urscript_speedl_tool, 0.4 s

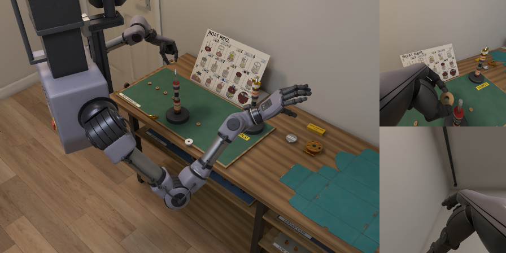R 361 874 1125, 98 18 8, 19 -98 -1, 96, tips 15 -12 123, 26 105 124, 5 106 125, -16 106 122, -40 102 103. L -98 1043 1671, 28 87 -40, -76 -5 -64, 16, tips 14 -22 125, 22 -60 126, 5 -45 63, -12 -43 56, -28 -40 50. Base. Camera 1369, -1 66 75, 100 1 0

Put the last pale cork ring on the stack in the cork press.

speedl(in_tool([0.000, 0.000, 0.000, 0.00, 0.00, 0.00]), a=5) # right
rq_move(0) # right
set_thumb([0.000, 0.000, 0.000]) # right
set_index([0.000, 0.000, 0.000]) # right
set_middle([0.000, 0.000, 0.000]) # right
set_ring([0.000, 0.000, 0.000]) # right
set_little([0.000, 0.000, 0.000]) # right
speedl(in_tool([0.011, 0.004, 0.012, 0.00, 0.00, 0.00]), a=5) # left
rq_move(254) # left
set_thumb([0.000, 0.000, 0.000]) # left
set_index([0.000, 0.000, 0.000]) # left
set_middle([0.000, 0.000, 0.000]) # left
set_ring([0.000, 0.000, 0.000]) # left
set_little([0.000, 0.000, 0.000]) # left
set_base([0.000, 0.000, 0.000])
